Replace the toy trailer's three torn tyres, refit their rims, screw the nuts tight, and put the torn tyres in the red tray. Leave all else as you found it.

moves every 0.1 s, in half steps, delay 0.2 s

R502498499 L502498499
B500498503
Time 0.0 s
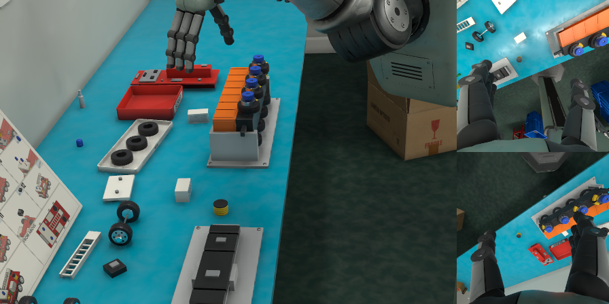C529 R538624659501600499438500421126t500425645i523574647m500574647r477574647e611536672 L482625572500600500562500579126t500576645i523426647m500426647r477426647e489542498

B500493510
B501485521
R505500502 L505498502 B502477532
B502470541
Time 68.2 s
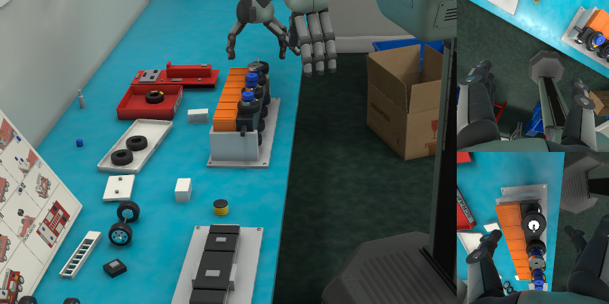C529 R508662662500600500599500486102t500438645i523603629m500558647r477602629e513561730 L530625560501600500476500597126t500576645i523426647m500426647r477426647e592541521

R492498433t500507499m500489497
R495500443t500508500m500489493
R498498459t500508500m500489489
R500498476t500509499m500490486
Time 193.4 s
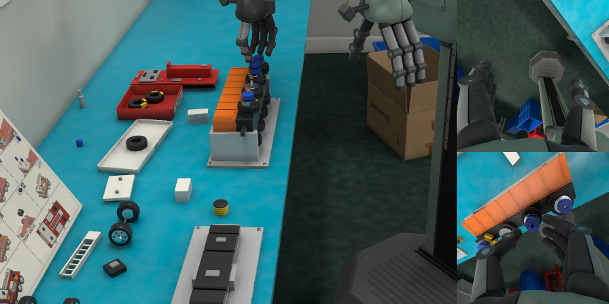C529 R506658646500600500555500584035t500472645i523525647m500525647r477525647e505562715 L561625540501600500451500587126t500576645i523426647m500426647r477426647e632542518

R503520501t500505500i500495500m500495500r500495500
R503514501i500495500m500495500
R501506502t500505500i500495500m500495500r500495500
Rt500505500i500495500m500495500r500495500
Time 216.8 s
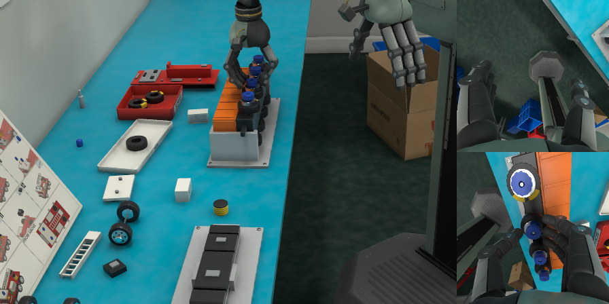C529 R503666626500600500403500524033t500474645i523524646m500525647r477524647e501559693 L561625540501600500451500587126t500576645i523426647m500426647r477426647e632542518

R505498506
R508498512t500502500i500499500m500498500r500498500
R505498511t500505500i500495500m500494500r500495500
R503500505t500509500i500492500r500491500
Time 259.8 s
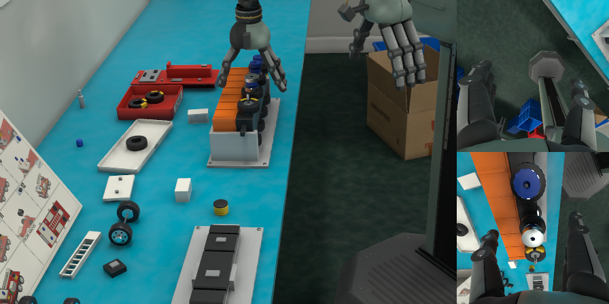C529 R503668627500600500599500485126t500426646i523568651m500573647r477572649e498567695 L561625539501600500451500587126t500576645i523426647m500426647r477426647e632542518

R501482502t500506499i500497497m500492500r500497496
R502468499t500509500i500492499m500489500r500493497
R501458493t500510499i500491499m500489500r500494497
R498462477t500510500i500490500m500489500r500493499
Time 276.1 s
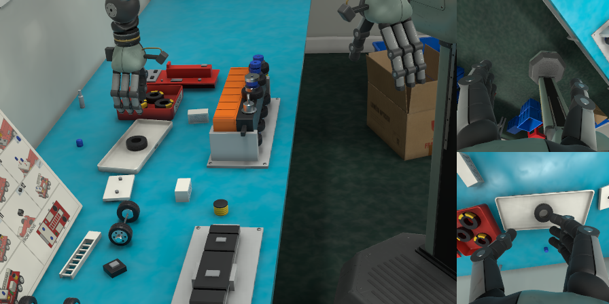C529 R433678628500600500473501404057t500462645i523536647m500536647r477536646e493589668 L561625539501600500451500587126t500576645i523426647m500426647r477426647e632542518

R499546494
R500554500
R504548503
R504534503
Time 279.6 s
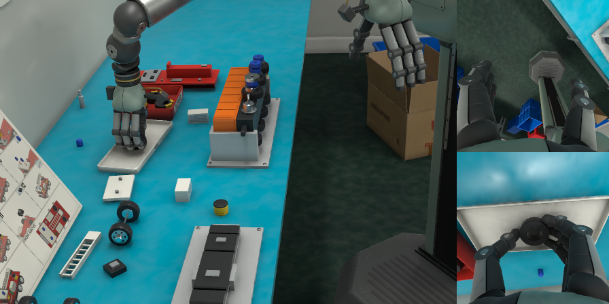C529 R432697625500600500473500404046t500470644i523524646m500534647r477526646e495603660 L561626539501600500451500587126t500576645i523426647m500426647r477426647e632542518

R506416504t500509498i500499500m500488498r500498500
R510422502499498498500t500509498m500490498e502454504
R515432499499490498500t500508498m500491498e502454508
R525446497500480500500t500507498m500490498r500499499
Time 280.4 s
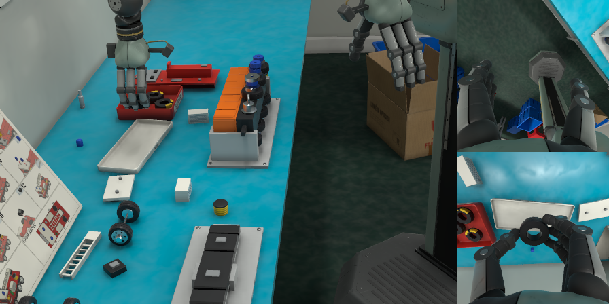C529 R440668622500600500496500400047t500469644i523525646m500534647r477526646e494579671 L561625540501600500451500587126t500576645i523426647m500426647r477426647e632542518

R586444477502434499500t500512497i500497499m500487497r500496499
R589458473502432499500e520446508
R590476475500432500500i500496499r500496499e518452505
R594486475500432500500i500497500m500487498r500497500e514466502
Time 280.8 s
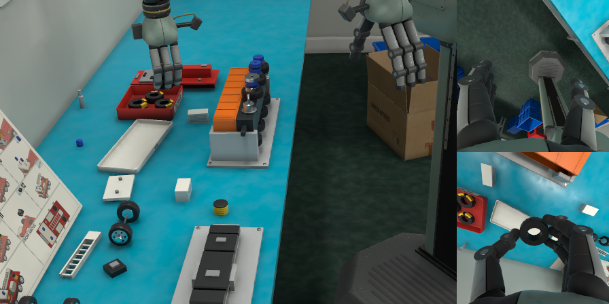C529 R458657617499600500543500410046t500470645i523524645m500533647r477525646e498566678 L561625540501600500451500587126t500576645i523426647m500426647r477426647e632542518

R598494473501434497500t500511498e511478495
R601498470501436497500e510482489
R596500470500442500500t500510498i500498499e510484484
R589500473500448500500t500510498m500490498r500498499
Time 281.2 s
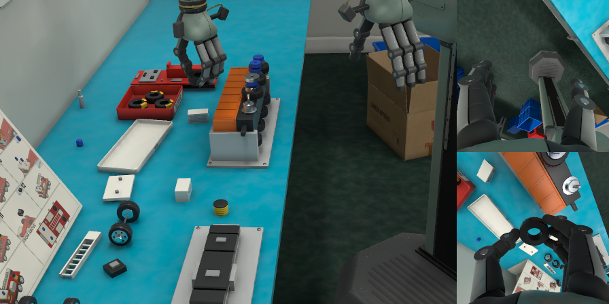C529 R479655610500600500581500442046t500470645i523524646m500533647r477526646e500560678 L561625539501600500451500587126t500576645i523426647m500426647r477426647e632542518

R576498479499456498500t500509499i500499500m500491499
R559498485499466498500t500508499r500499500
R544502490500474500500m500489498r500499500
R528504493500480500500t500507498m500490498
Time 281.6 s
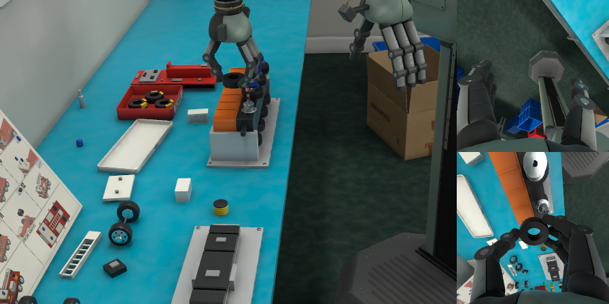C529 R496655605500600500596500473047t500469645i523525646m500534647r477526646e502557675 L561625539501600500451500587126t500576645i523426647m500426647r477426647e632542518

R514508498499486498500t500506499i500499500m500492499e494512492
R504512500499492498500r500499500
R501508502500496500500t500505499
Rm500491499
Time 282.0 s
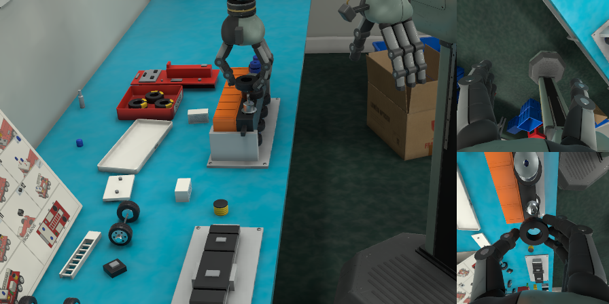C529 R499657603500600500599500484047t500469645i523525646m500534647r477526646e502558674 L561625539501600500451500587126t500576645i523426647m500426647r477426647e632542518

Ri500500499
hold
Rm500492499r500500499
Rm500490499
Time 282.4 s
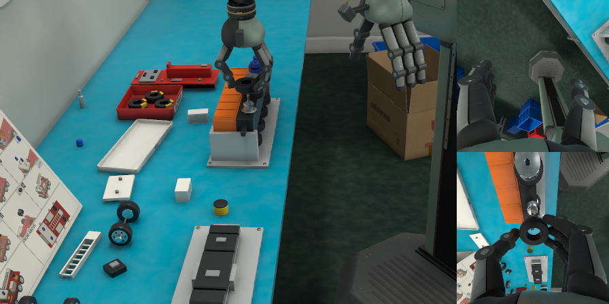C529 R499657603500600500599500485047t500469645i523525646m500534647r477526646e502558673 L561625539501600500451500587126t500576645i523426647m500426647r477426647e632542518

Rt500507498i500499500m500490498r500499499
Rt500508498i500498500m500489498r500498500
Rt500509498
Rt500510498m500489498
R499500503t500509498
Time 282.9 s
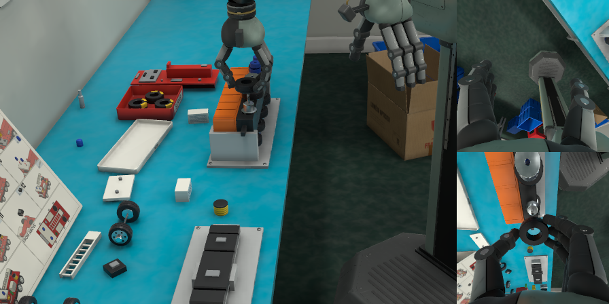C529 R499657603500600500599500485047t500469645i523525645m500533647r477526646e502558673 L561625539501600500451500587126t500576645i523426647m500426647r477426647e632542518

hold
Rt500508498i500499500m500490498
R501498502r500499500
Rt500507498
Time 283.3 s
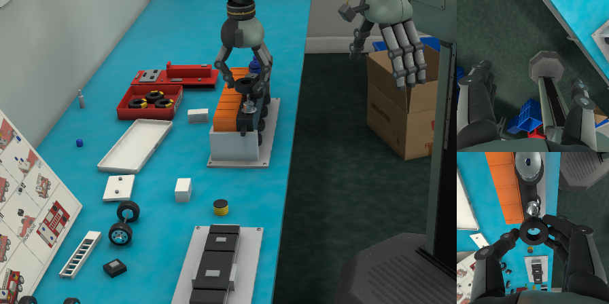C529 R499658603500600500599500485047t500469645i523525646m500533647r477526646e502559673 L561625539501600500451500587126t500576645i523426647m500426647r477426647e632542518

R501498502
R502500508t500507499
R504504518t500508499
R506514526t500509498m500489498
R504528527
R503536521t500508498m500490498
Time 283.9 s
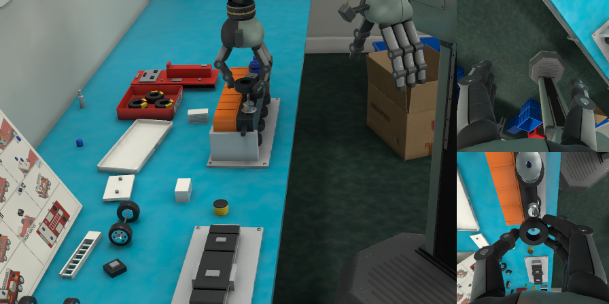C529 R499658606500600500599500485047t500469645i523525646m500533647r477526646e501559676 L561626539501600500451500587126t500576645i523426647m500426647r477426647e632542518

R503540510
R502536504
R501526502
R503518501
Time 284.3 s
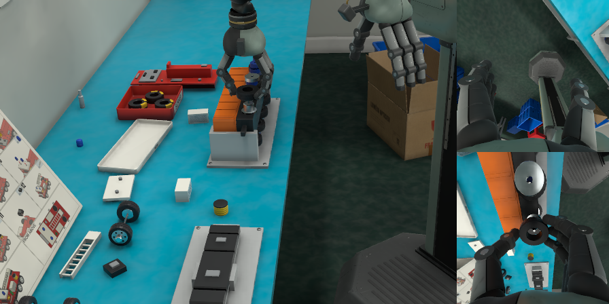C529 R500667609500600500599500485047t500469645i523525646m500533647r477526646e499564676 L561625539501600500451500587126t500576645i523426647m500426647r477426647e632542518

R503516501
R501520502
R501524502
R501522502t500508499i500498500m500489499r500498500
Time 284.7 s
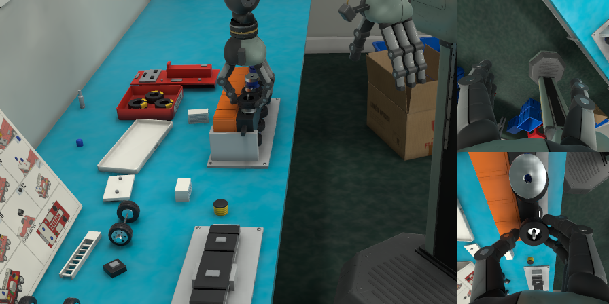C529 R500670609500600500599500485046t500469645i523525646m500533647r477526646e498566676 L561625539501600500451500587126t500576645i523426647m500426647r477426647e632542518

R501518502t500509498m500489498
R501514502m500488498r500498499
hold
Rm500489499
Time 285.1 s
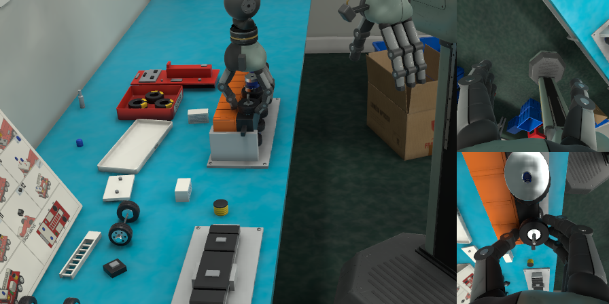C529 R500673609500600500599500485046t500469645i523524646m500533647r477525646e497568675 L561625539501600500451500587126t500576645i523426647m500426647r477426647e631542518

hold
Rt500511498i500497499m500488498r500498500
hold
Rm500487498r500497500
Rt500508499i500501501m500490499r500501501
Rt500497503i500519505m500503503r500515505
Rt500475506i500548501m500517504r500547501
Rt500461502i500562491m500534501r500561491
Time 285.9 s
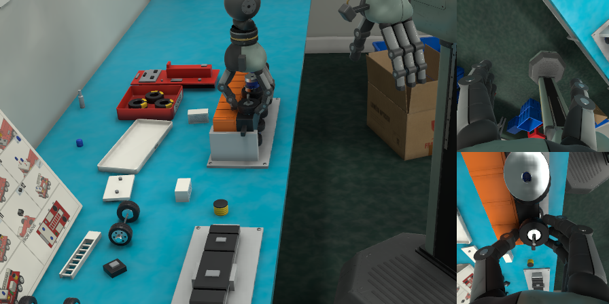C529 R500674609500600500599500485048t500469645i523528647m500534647r477528648e497568675 L561625539501600500451500587126t500576645i523426647m500426647r477426647e631542518

Rt500457499i500559479m500536498r500560479
Rm500525496
Rt500483495i500517488r500518488
Rt500489495i500507494r500507495
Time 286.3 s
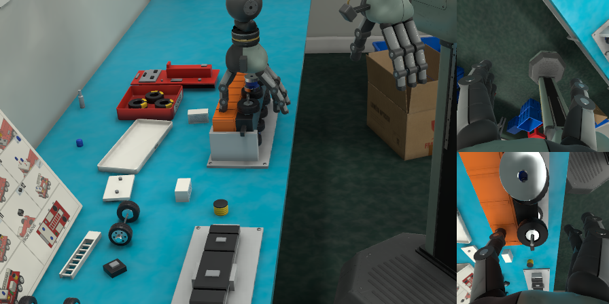C529 R500674608499600500599501485120t500433648i523595635m500570648r477595635e497568674 L561626539501600500451500587126t500576645i523426647m500426647r477426647e632542518

R500502504t500489495i500503498r500503497
R500494504t500499499m500497500
R502478504t500507500m500493500
R503460501t500513501m500491500e510474506
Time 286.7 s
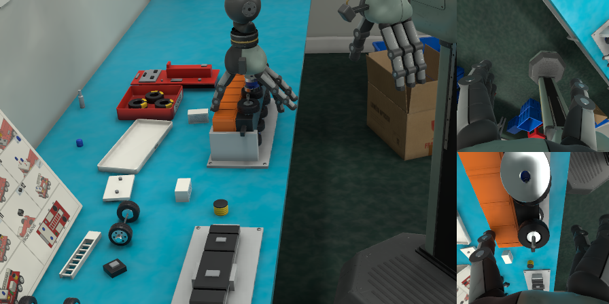C529 R500674609500600500599500485126t500422644i523603629m500573647r477601631e497568675 L561625539501600500451500587126t500576645i523426647m500426647r477426647e632542518

R503442501t500513500m500490499e515464508
R503438512t500511500m500490500
R506448526t500509500m500489500
R508466545t500507500m500489500
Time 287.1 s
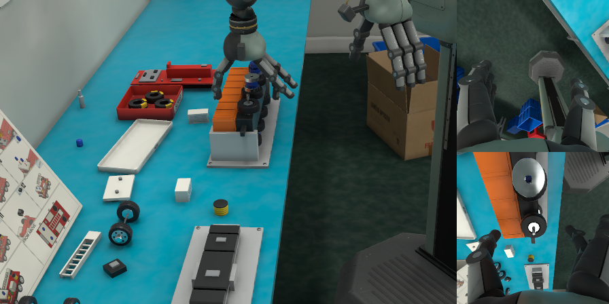C529 R500664610500600500599500485106t500437645i523602629m500560647r477598633e500562678 L561625539501600500451500587126t500576645i523426647m500426647r477426647e632542518

R510484562t500506500m500489500
R510496566t500506499m500489498
R509500560t500507500m500489494
R507500543501500497500t500508499m500488489
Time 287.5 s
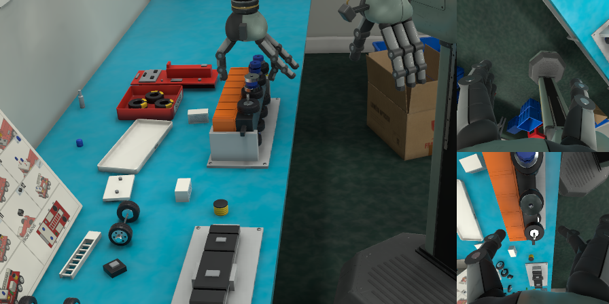C529 R502659621500600500599500485086t500444645i523602629m500547646r477598633e500560690 L561625539501600500451500587126t500576645i523426647m500426647r477426647e632542518

R507500528t500509499m500489486
R502498514t500509496m500490489
R501498506t500509493m500496494
Rt500509490m500497498
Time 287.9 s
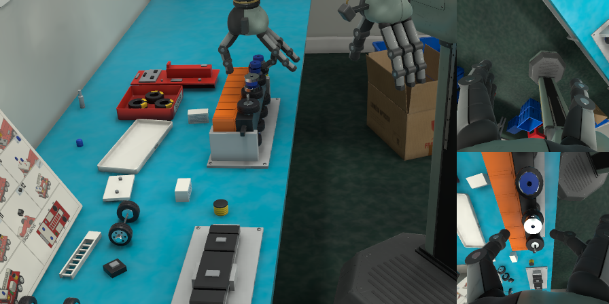C529 R503659628501600500599499485061t500453644i523602629m500532632r477598633e500561697 L561625540501600500451500587126t500576645i523426647m500426647r477426647e632542518

Rt500510488
Rt500510490
Rt500506498m500495499r500504496
Rt500506503i500496504m500486495r500502498
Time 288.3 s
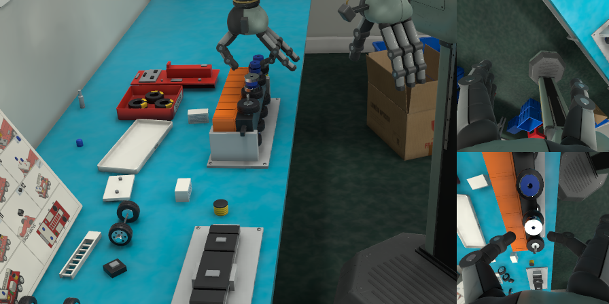C529 R503659628501600500599499485046t500466632i523602629m500529631r477598633e500561697 L561625539501600500451500587126t500576645i523426647m500426647r477426647e632542518

Rt500496502i500501500m500501500r500505496
Rt500500497m500504501
R503504501
R504516500t500502497e497502490
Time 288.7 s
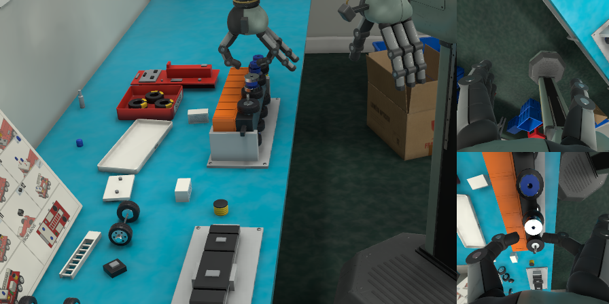C529 R503659628501600500599499485040t500468632i523602630m500526630r477600632e500561697 L561625539501600500451500587126t500576645i523426647m500426647r477426647e632542518

R504526500
R503532501499500503500
R503532501t500505500m500497500
R503524501t500506500m500495500
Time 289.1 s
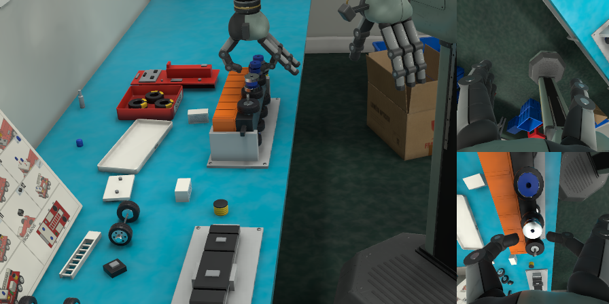C529 R503664628500600500599500485042t500469629i523602630m500528630r477602630e499562695 L561625539501600500451500587126t500576645i523426647m500426647r477426647e632542518

R503512501
R501504502t500504500m500495500
Rm500496500
Rt500499499m500497499r500501499
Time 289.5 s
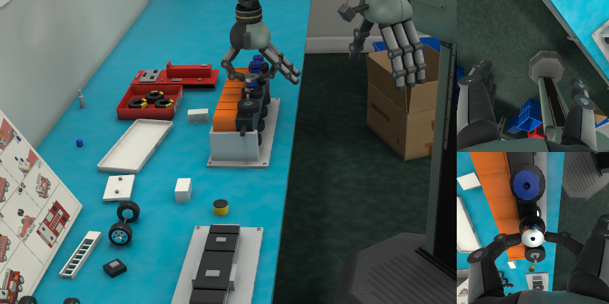C529 R503668628500600500599500485032t500474629i523602630m500524630r477602630e498564694 L561625539501600500451500587126t500576645i523426647m500426647r477426647e632542518

Rt500503498i500498502m500492497r500498502
Rt500506496i500495505m500487494r500495504
Rt500507496i500492507r500492506
R503498501t500509497i500493506m500487495r500493506
Ri500494505m500487495r500493505
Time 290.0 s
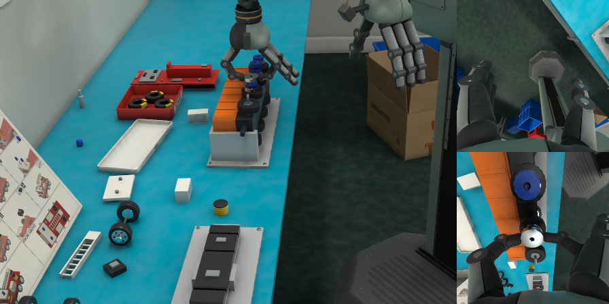C529 R503668628500600500599500485029t500475628i523597634m500521629r477597634e498564694 L561625539501600500451500587126t500576645i523426647m500426647r477426647e632542518

Ri500494504r500493504
Rt500509497m500486494r500493504
R501492502r500493504
R501480502i500496502r500493504
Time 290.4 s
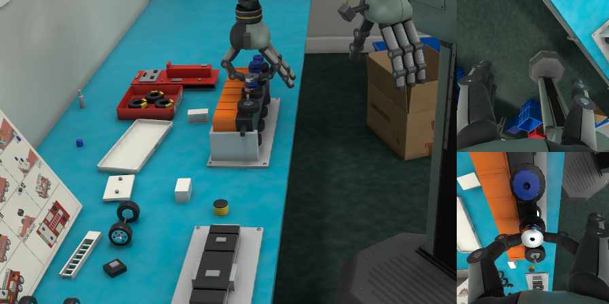C529 R503668628500600500599500485029t500475628i523589640m500522630r477588640e498564694 L561625539501600500451500587126t500576645i523426647m500426647r477426647e632542518

R500476491i500495503r500493504
R499480474
R496488455i500495502r500497501
R493496435
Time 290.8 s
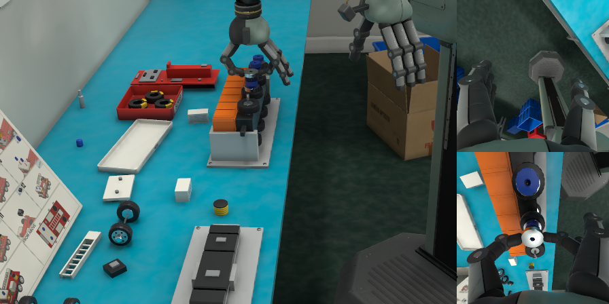C529 R503664625500600500599500485029t500475628i523585642m500522630r477581644e499562693 L561625540501600500451500587126t500576645i523426647m500426647r477426647e632542518

R491498426i500497501r500498500e502498426
R492498433i500496502e506498433
R495500447e505502445
R498504463498500501500
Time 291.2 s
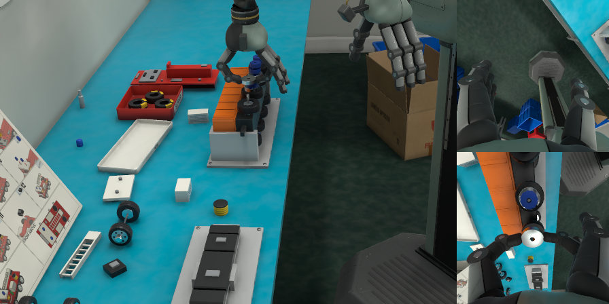C529 R501664610500600500599500485029t500475628i523581644m500522630r477578645e500562679 L561626539501600500451500587126t500576645i523426647m500426647r477426647e632542518

R499508479
R499512494
R499510503
hold
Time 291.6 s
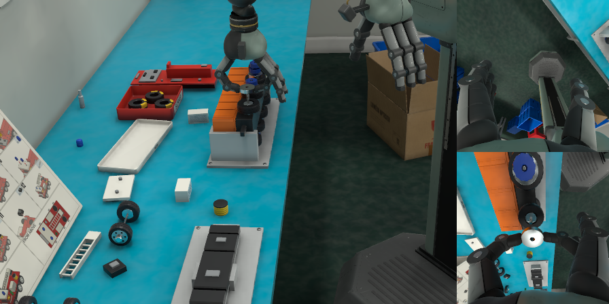C529 R500665604500600500599500485029t500475628i523578645m500522630r477578645e500563673 L561625539501600500451500587126t500576645i523426647m500426647r477426647e632542518

hold
hold
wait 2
R503502512
R504506522
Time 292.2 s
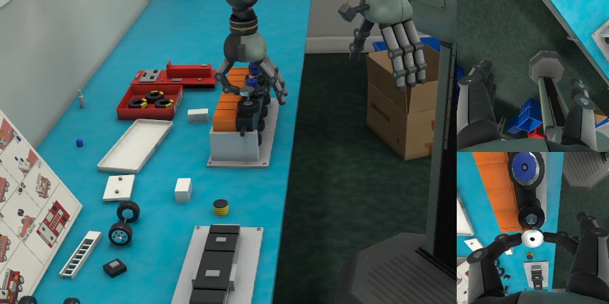C529 R500666605500600500599500485029t500475628i523578645m500522630r477578645e499563673 L561625539501600500451500587126t500576645i523426647m500426647r477426647e632542518

R503508521
R502510513
R501512506
R502510504
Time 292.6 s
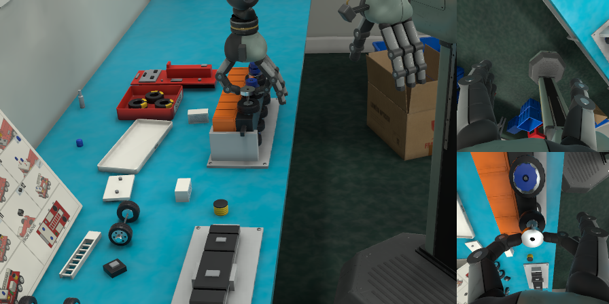C529 R500668608500600500599500485029t500475628i523578645m500522630r477578645e499564676 L561625540501600500451500587126t500576645i523426647m500426647r477426647e632542518

hold
hold
hold
R501506502
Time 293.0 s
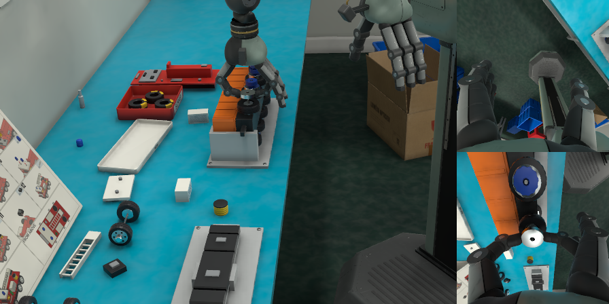C529 R500669608500600500599500485029t500475628i523578645m500522630r477578645e498565676 L561625539501600500451500587126t500576645i523426647m500426647r477426647e632542518

R501514502
R501516502
R501514502
hold
hold
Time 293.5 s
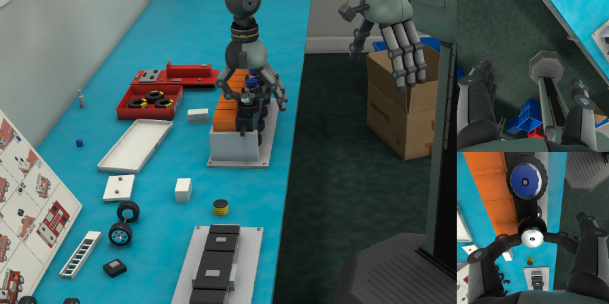C529 R500672608500600500599500485029t500475628i523578645m500522630r477578645e497567675 L561625539501600500451500587126t500576645i523426647m500426647r477426647e632542518

hold
Rt500506498m500489496
Rt500502499m500496499
Rt500499500m500500501
Rm500501500
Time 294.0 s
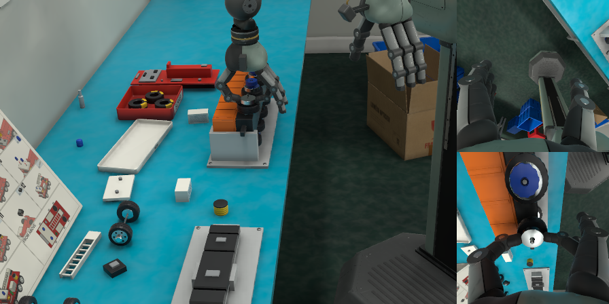C529 R500673608500600500599500485029t500475629i523578645m500522630r477578645e497567675 L561625539501600500451500587126t500576645i523426647m500426647r477426647e632542518

Rt500499500
R503498501m500501500
R503488501t500497500i500503499m500504500r500503499
R501476502t500495500i500510495m500507500r500510495
